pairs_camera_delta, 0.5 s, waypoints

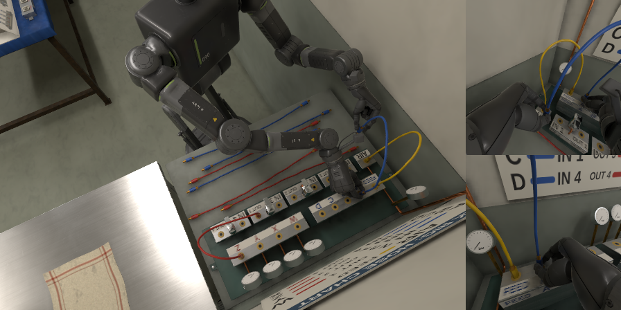R 427 122 950, 72 45 53, -16 85 -51, 0, tips 26 43 121, 15 66 127, 7 45 63, -10 43 56, -22 41 51. L 437 -95 959, -15 89 43, -96 -24 15, 1, tips 15 -37 125, 16 -60 126, 7 -45 63, -10 -43 56, -22 -42 51. Base. Camera 1076, -7 -37 -93

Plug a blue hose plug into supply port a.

R: position x=-9 y=-2 z=-22 rotation rx=+8.8 ry=+1.0 rz=-0.8 grip=+2 thumb thumb_x=+0 thumb_y=-3 thumb_z=-1 index index_x=+0 index_y=+3 index_z=+0 middle middle_x=+0 middle_y=-1 middle_z=+1 ring ring_x=+0 ring_y=+1 ring_z=+0 little little_x=+1 little_y=+0 little_z=+0 | L: grip=-1 thumb thumb_x=+2 thumb_y=-18 thumb_z=-7 index index_x=+3 index_y=+18 index_z=-7 middle middle_x=+0 middle_y=+1 middle_z=+1 ring ring_x=+0 ring_y=+0 ring_z=+0 little little_x=+1 little_y=+0 little_z=+0 | base forward=+0 left=+0 turn_left=+0.0
